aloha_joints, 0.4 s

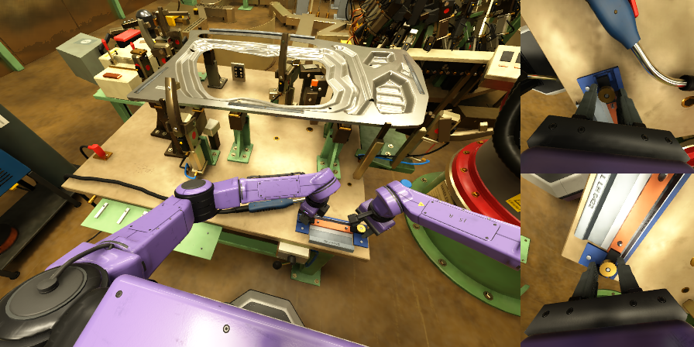R joints 87 57 67 106 59 77 -101, 462 -259 40, 0 0 -100, 77 64 0, 36. L joints 59 3 100 75 24 108 97, 463 -74 41, 0 0 -100, 88 -47 0, 36. Torso joints 677. Base. Head 14 53. Camera 122 18 705, 58 15 -80, 24 -97 0
[1.036, 0.046, 1.744, 1.303, 0.417, 1.888, 1.695, 0.39, 1.518, 1.000, 1.161, 1.848, 1.028, 1.348, -1.759, 0.38, 0.677, 0.000, 0.000, 0.000, 0.243, 0.924]

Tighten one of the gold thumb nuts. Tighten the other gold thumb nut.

[0.912, 0.012, 1.899, 1.300, 0.177, 2.021, 2.529, 0.39, 1.622, 0.971, 1.033, 1.846, 1.103, 1.276, -2.696, 0.38, 0.677, 0.000, 0.000, 0.000, 0.243, 0.924]
